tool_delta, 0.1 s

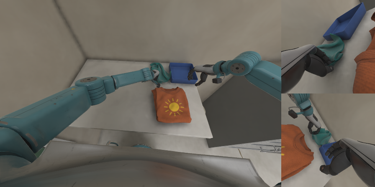R 310 414 365, 0 100 0, -42 0 91, 35, tips 15 22 124, 21 72 125, 4 72 125. L 107 546 485, 9 98 16, -49 18 -85, 0, tips 16 -42 122, 21 -57 124, 5 -57 124. Base. Head 5 56. Camera 1402, 0 83 56, 100 0 0

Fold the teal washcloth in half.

R500500500500500500501t500500500i500499500m500500500 L494502492t501488495i500508497m500504499 E500500
